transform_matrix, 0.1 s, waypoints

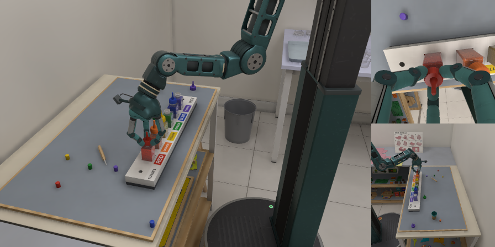R 463 159 113, 2 0 -100, -80 -60 -1, 21, tips 0 -18 152, 17 10 151, -17 10 151. Base. Camera 350 1000 706, 0 -84 -54, -100 1 -1
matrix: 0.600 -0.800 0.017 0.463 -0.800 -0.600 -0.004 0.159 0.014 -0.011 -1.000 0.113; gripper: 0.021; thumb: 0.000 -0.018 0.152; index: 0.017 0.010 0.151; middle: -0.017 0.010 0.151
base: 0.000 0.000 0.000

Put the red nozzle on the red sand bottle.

matrix: 0.516 -0.856 0.021 0.463 -0.856 -0.517 -0.007 0.159 0.017 -0.015 -1.000 0.112; gripper: 0.007; thumb: 0.000 -0.004 0.145; index: -0.003 0.000 0.141; middle: 0.003 0.000 0.141
